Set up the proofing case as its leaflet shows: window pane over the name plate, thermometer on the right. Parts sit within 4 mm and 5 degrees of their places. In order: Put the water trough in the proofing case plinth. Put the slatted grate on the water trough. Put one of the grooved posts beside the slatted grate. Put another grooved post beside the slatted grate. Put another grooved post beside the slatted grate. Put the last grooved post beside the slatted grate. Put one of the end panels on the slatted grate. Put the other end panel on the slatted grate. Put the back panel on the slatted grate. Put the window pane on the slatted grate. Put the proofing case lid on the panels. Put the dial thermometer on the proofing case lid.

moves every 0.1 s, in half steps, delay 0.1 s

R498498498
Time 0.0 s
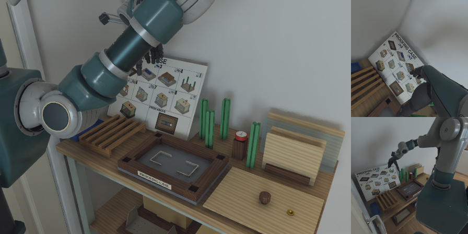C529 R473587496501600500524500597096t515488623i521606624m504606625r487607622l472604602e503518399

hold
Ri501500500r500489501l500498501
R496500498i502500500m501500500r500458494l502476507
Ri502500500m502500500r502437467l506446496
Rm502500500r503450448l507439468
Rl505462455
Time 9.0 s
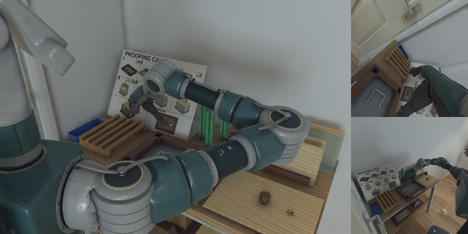C529 R478617462521591535421495561096t515488623i523606624m506606625r490540566l479539560e551587383

hold
hold
R473502516t500503501i500494501m500497500
R447502536t500508501i500489501m500492500
R420504556t500512501i501486501m500488500
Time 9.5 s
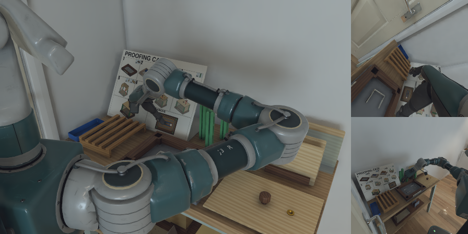C529 R477617463521591535421495561096t515488623i523604625m506606625r490540566l479539560e550587385

R409504567t500512500i501488500m500488500
R399506572t500511500i500496500m500488500
R395508574502500498500t500505500i500497500m500495500e406496586
R394512577t500503500i500499500m501500500e400494578
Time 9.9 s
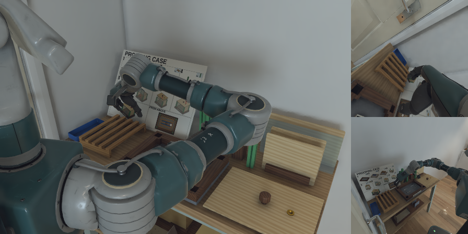C529 R459618477521592534421495561072t515503624i524589626m506591625r490540566l479539560e536587403

R394516577t500507500i500496500m500499500r500500499l500500499e393502571
R394522577t500502500i500499500m500498500r500500499e390512561
R395530574t500506500i500498500m500496500e388516551
R399540572t500498500i500501500m500499500r500500501e385520541
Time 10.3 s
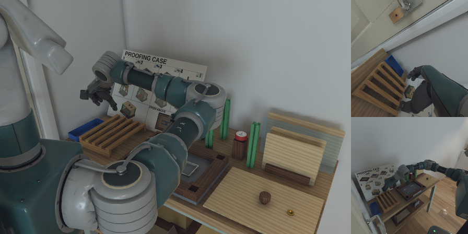C529 R436622494522592534421496561063t515509624i524586626m506588625r490540566l479539559e513587418

R405548570504498500500l500500501e384528531
R415562563i500501500e385534523
R426574554e393538512
R445580538
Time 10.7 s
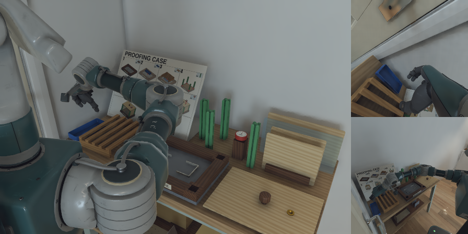C529 R417632509522592534421497561064t515508624i524587626m506587625r490540566l479539560e488592425

R464576525
R483564511
R494548504
R500524500502500500500
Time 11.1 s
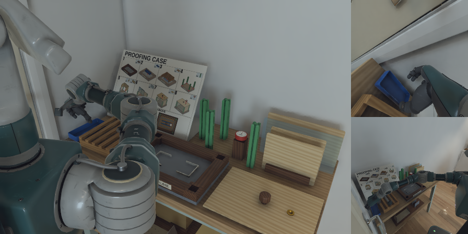C529 R408648515522591534421496561065t515507624i524587626m506587625r490540567l479539560e474600425

hold
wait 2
R500500498
hold
hold
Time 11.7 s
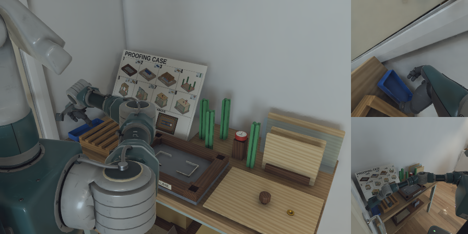C529 R408652515522591535421496561065t515507624i524587626m506587625r490540567l479539560e473602425

hold
hold
hold
R502498496
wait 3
R504506504500502502500
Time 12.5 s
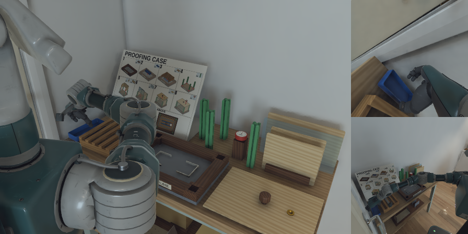C529 R408652515522591535421496561065t515507624i524587626m506587625r490540567l479539560e474602425

R511512509500504504500
R511516509
R508516505
R510510497t500499500
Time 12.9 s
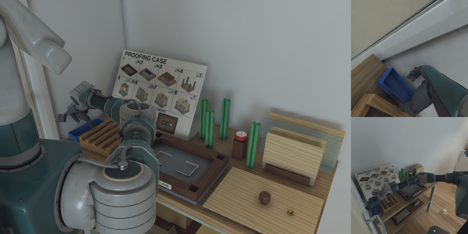C529 R410654517521592534422495562064t515508624i524587626m506587625r490540567l479539560e473603425

R511506491500500500500
R511502491t500498500
R504502496
R494504500t500498500
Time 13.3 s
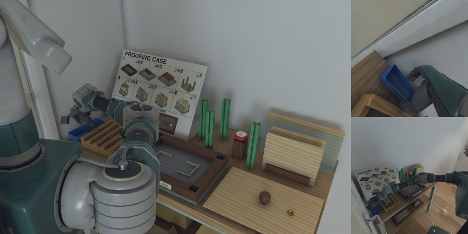C529 R412656516521592534422495562064t515508624i524587626m506587625r490540567l479539560e476604425

R490508503t500498500
R490512503t500499500
R494516502
R496520500t500501500
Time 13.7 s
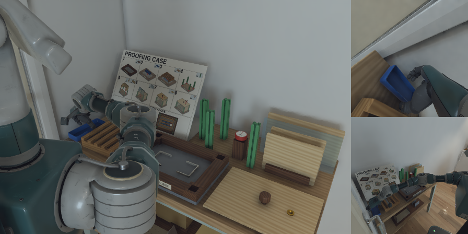C529 R410657517521592534422495562066t515506624i524587626m506587625r490540567l479539560e473605425

R498518498
R500510498
hold
R500500496
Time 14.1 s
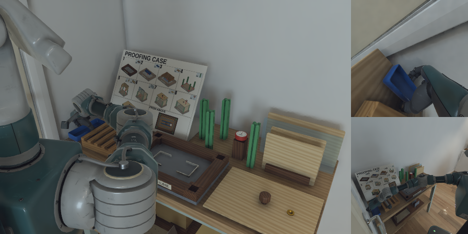C529 R410661518521592534422495562065t515507624i524587626m506587625r490540567l479539560e471607424

hold
Rt500503500i500498500m500497500
Rt500505500i500496500m500495500
Ri500496500m500495500
Rt500504500i500495500m500495500
